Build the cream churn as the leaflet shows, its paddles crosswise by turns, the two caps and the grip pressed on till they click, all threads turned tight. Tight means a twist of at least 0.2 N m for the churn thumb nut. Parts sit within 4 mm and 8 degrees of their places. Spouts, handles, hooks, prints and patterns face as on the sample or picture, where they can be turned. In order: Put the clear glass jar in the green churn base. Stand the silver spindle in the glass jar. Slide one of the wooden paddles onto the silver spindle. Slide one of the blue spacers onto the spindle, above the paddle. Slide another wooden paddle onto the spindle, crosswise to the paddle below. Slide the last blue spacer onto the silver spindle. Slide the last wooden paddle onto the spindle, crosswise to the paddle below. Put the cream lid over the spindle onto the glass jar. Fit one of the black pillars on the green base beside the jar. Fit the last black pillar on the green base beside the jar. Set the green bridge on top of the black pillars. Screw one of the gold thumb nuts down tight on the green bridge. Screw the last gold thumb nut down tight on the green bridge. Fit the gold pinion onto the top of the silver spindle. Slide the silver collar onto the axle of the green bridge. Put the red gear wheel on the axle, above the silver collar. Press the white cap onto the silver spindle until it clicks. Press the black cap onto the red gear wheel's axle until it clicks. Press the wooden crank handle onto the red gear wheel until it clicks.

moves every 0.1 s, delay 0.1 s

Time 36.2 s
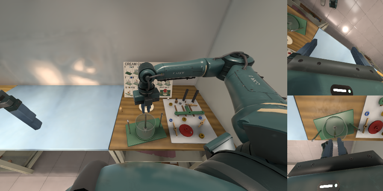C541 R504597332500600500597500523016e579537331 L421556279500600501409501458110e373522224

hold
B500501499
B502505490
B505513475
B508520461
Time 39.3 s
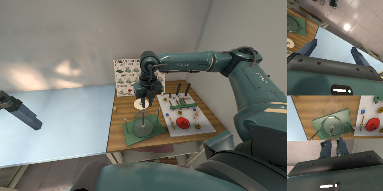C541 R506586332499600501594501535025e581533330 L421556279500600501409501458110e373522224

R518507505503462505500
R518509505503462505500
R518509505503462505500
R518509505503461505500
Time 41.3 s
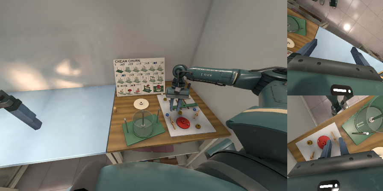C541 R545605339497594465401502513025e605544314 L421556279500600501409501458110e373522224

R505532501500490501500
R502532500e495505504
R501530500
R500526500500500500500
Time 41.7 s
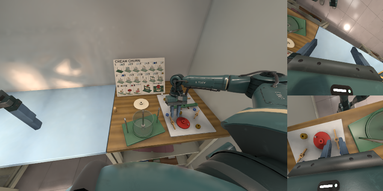C541 R548618340504593462401500489025e602548316 L421556279500600501409501458110e373522224

R500521500
R500512500
hold
hold
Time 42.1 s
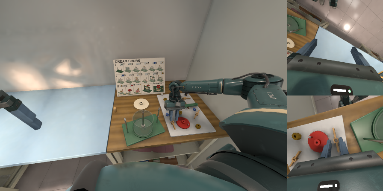C541 R549628340504592462401500489025e600550318 L421556279500600501409501458110e373522224

hold
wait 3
R499506500
R499512501
R499516501
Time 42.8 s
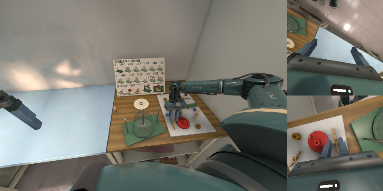C541 R549629340504593463401500489025e600550318 L421556279500600501409501458110e373522224

R500514501
R500509500
hold
hold
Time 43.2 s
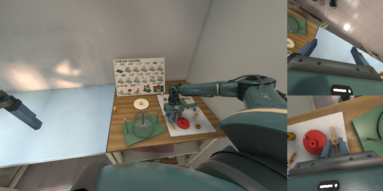C541 R548635340504593462401500489025e599552319 L421556279500600501409501458110e373522224

hold
R500499500500500500475
hold
R500500500
hold
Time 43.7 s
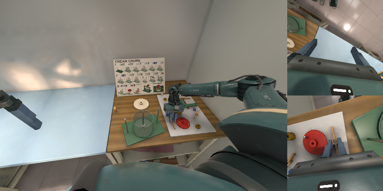C541 R548635341504593462401500489017e599552319 L421556279500600501409501458110e373522224

hold
hold
R500492500
R499483500
R499469501
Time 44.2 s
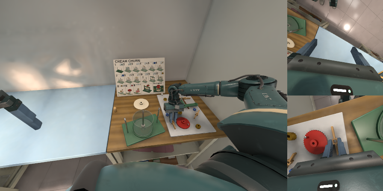C541 R548633340504593462401500489016e599552319 L421556279500600501409501458110e373522224

R499459500
R497451499500503500500
R492450497500508500500
R482452495500517500500
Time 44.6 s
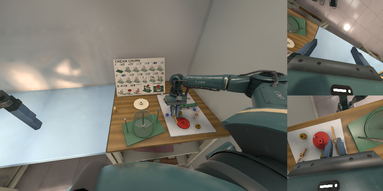C541 R547615340503593463400500492016e602547316 L421556279500600501409501458110e372522224

R471457493499525500500
R463464491499533500500e499490502
R459470490499537500500e499490502
R458474490500538500500
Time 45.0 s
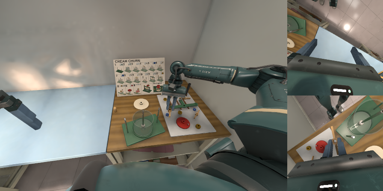C541 R535598337489593464404500529016e603543316 L421556279500600501409501458110e373522224

R458475490500538501500
R458475491500539501500
R459476491500539501500
R463487492499536500500
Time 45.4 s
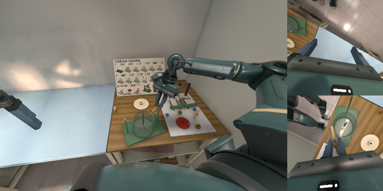C541 R518588333472593475434500575016e602540317 L421556279500600501409501458110e372522224

R468500493499531500500
R480512496500519500500
R492516499500509500500e497502502
R499512500
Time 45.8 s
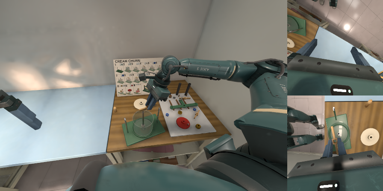C541 R507588331465593486463500593016e598540320 L421556279500600501409501458110e373522224

hold
hold
hold
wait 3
R491502503
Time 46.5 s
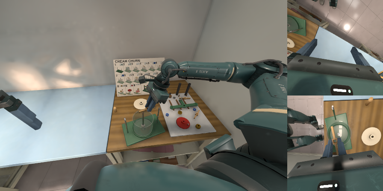C541 R507591331465593487465500594016e598540320 L421556279500600501409501458110e372522224

R484505505
R484505504
R490504503
R496505501
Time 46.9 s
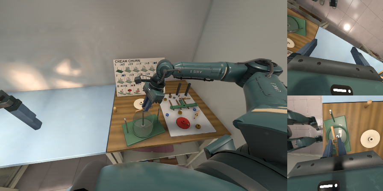C541 R502592332465593487465500594016e594540323 L421556279500600501409501458110e373522224

R499509500
R500512500
R500514500
R500520500
